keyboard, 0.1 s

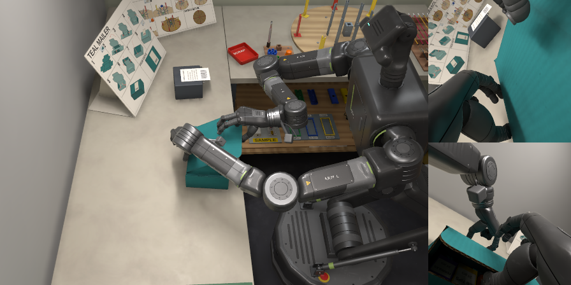R 73 1011 922, -63 78 -3, -78 -63 6, 60, tips 15 9 124, 24 84 125, 6 84 125, -10 40 66, -22 39 59. L -73 1100 926, -15 99 4, 6 4 -100, 42, tips 15 -18 124, 24 -75 125, 6 -75 125, -10 -40 66, -21 -39 60. Base. Camera 1922, 2 75 66, 100 -2 0

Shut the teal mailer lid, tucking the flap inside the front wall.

R> a6 r11 l2 x1 L> x1
